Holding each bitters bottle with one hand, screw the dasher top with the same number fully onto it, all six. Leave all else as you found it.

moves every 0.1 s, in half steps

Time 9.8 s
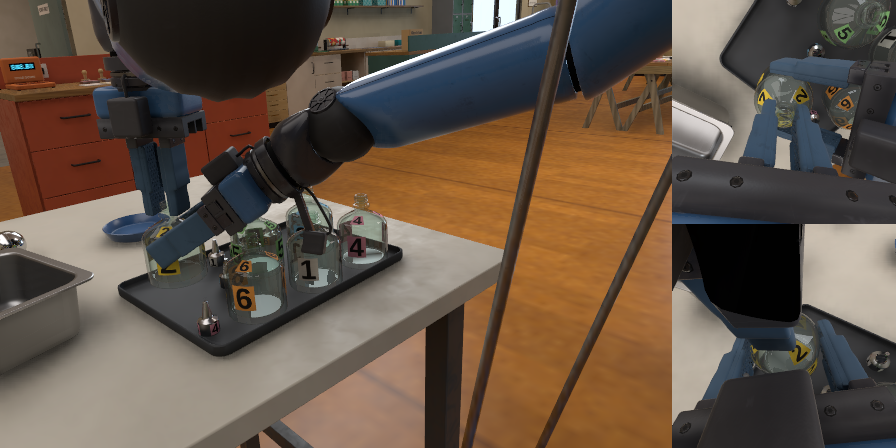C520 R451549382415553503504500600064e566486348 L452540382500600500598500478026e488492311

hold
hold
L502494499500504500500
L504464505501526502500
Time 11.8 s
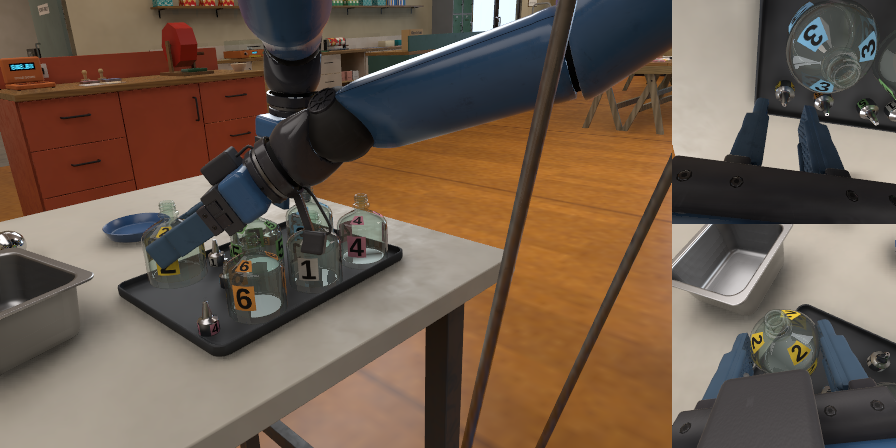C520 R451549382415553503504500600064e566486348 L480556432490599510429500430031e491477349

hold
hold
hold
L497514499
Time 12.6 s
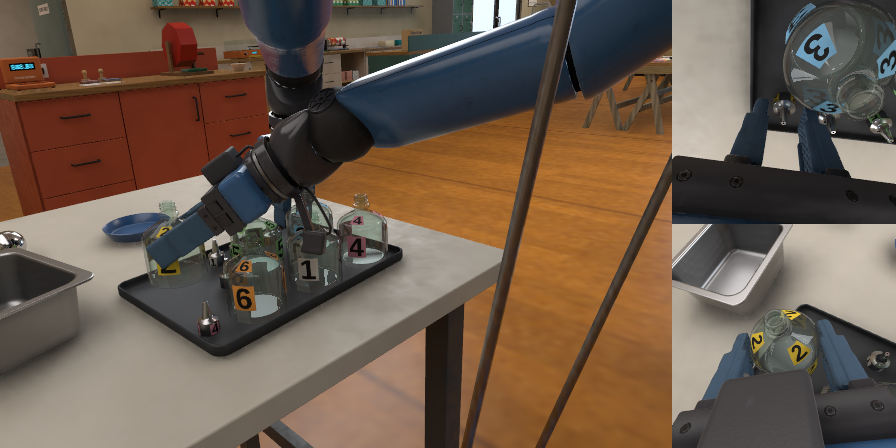C520 R451549382415553503504500600064e566486348 L480562432490599510428500430031e491475352

hold
L501500497
hold
hold
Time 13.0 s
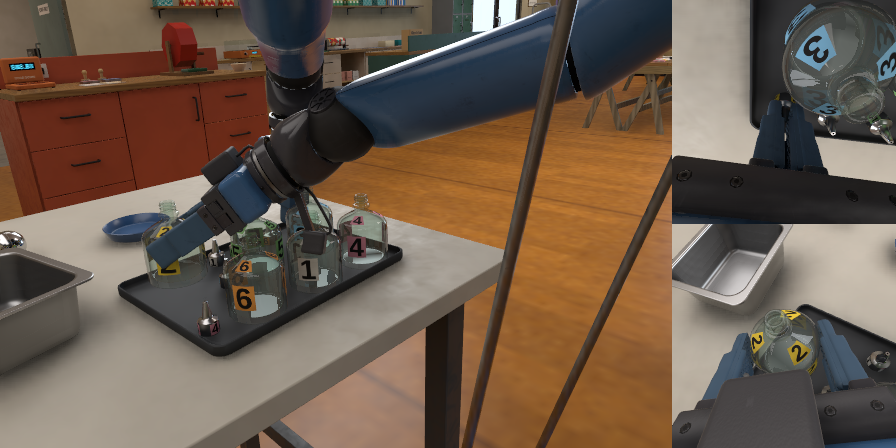C520 R451549382415553503504500600064e566486348 L480562432490599510428500430008e491475352

L500494500499498498500
L500466500499488498500
L500430500499476498500
L500404500497468499500
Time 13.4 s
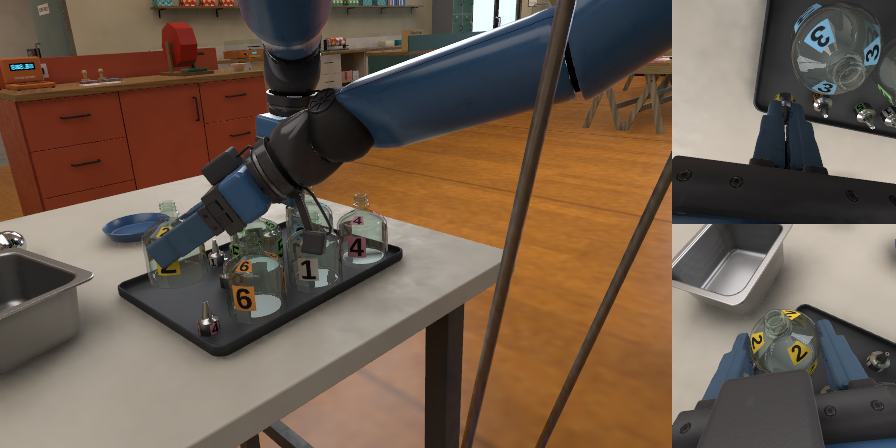C520 R451549382415553503504500600064e566486348 L480552432491599508438501422008e491477349

L499390496497464499500
L490394482498460501500
L479410461498460501500
L463448432497460499500
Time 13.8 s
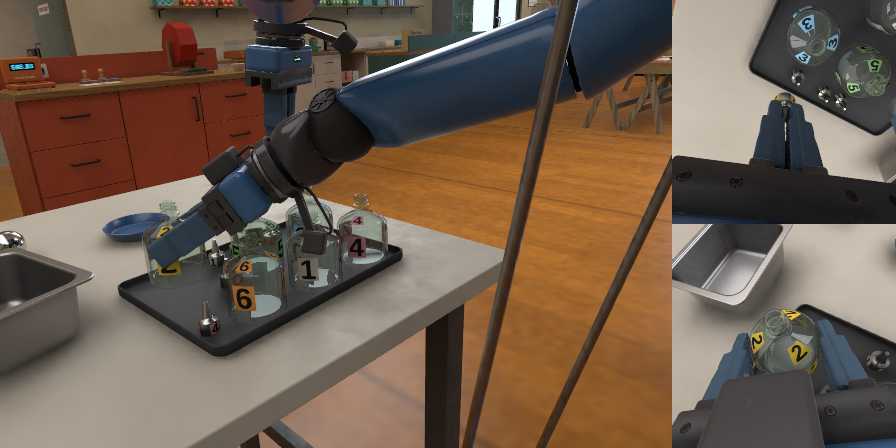C520 R451549382415552503504500600064e566486348 L477531426489599505463501407008e491479345

L450482409498460501500
L443498396498460501500
L443500396498460501500
L446500398499460503500
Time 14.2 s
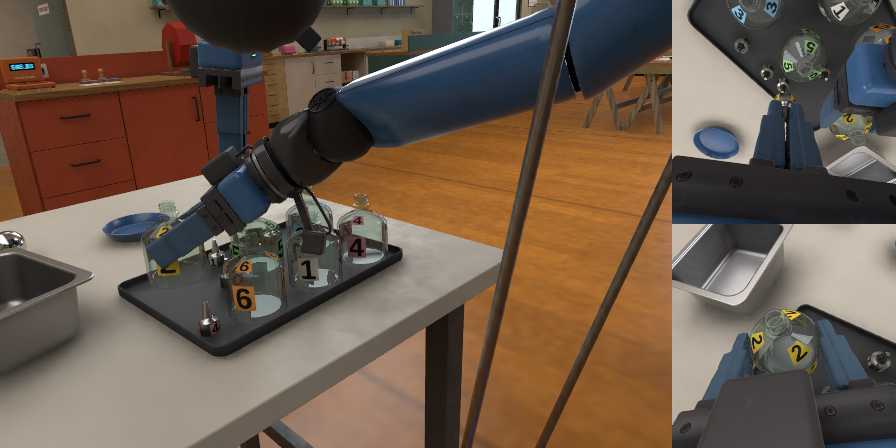C520 R450549382415553503504500600064e566486348 L465530404488599501493500400008e489487329

L447500401499462503500
L453500412499466503500
L459500425499470503500
L468500439499476503500
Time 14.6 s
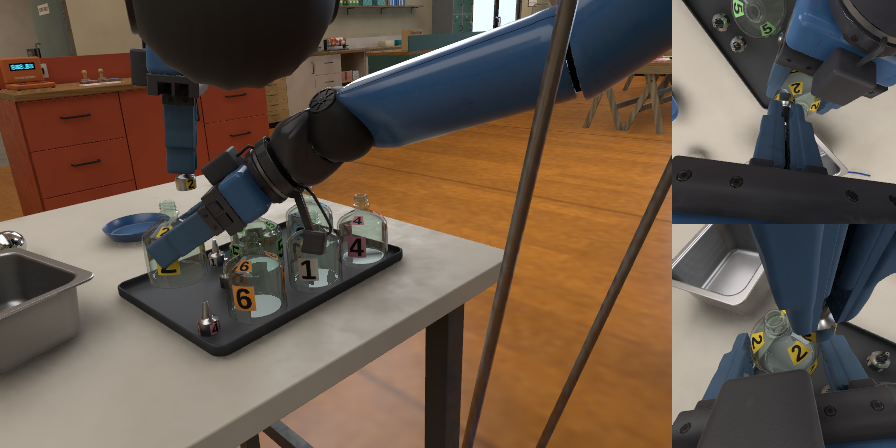C520 R451549382415553503504500600064e566486348 L455530386487599498517500401008e489491315

L475500454499484503500
L485500473498490501500
L498498492500496500500
hold
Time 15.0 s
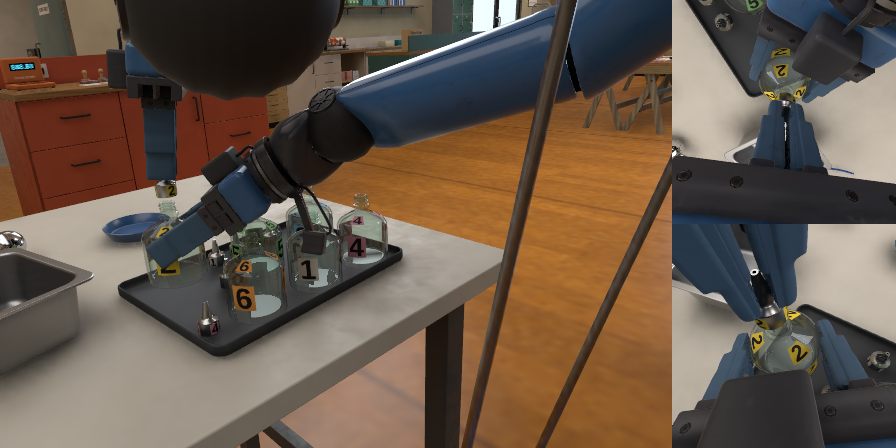C520 R451549382415553503504500600064e566486348 L452530381487599497523500403008e489492312

L500500500
hold
L498506501
L498512501
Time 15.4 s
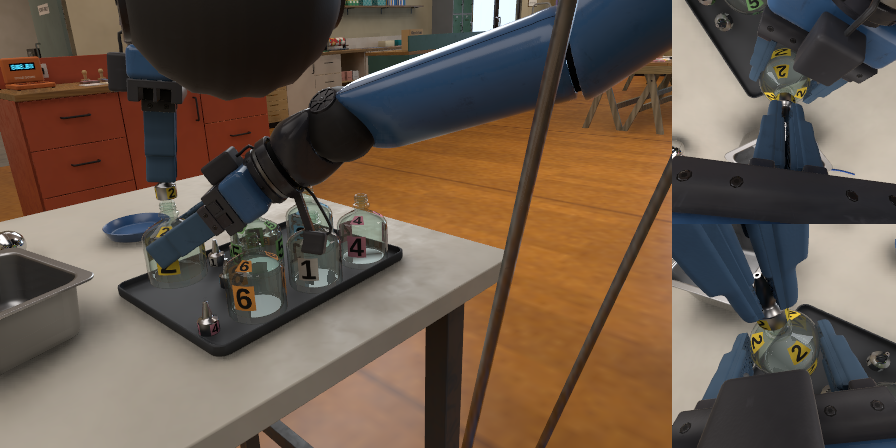C520 R451549382415553503504500600064e566486348 L452531381487599497523500403008e489492311

L498514501
L500514500
L500508500
L500504500500508500500
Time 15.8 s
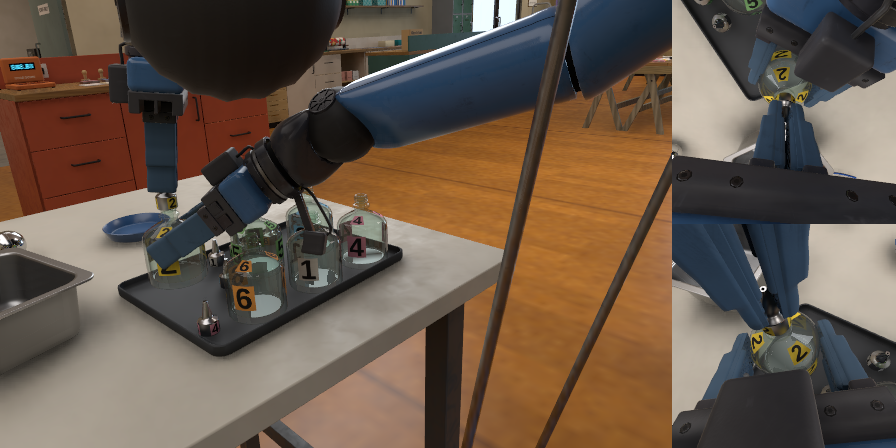C520 R451549382415553503504500600064e566486348 L452533382487599497522500402008e490492311

L500502500500544500500
L500500500500580500500
L500500500500596500500
L500502500500600500500
